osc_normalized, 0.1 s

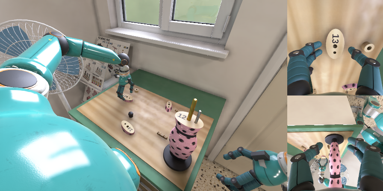R 428 -180 122, -10 55 -83, -98 -19 0, 64, tips 0 -41 145, 12 40 147, -12 40 147. L 505 428 46, 0 -1 -100, 99 14 0, 68, tips 0 43 146, 12 -42 147, -12 -42 146. Base. Camera 118 -119 564, 55 55 -63, 71 -71 -1

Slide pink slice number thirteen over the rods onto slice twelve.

[0.000, 0.000, 0.000, 0.000, 0.000, 0.000, -0.02, 0.000, 0.000, 0.000, 0.000, 0.000, 0.000, 0.000, 0.000, 0.000, 0.000, 0.001, -0.027, 0.008, -0.009, -0.001, -0.09, 0.000, 0.000, 0.000, 0.000, 0.000, 0.000, 0.000, 0.000, 0.000, 0.000, 0.000, 0.000]
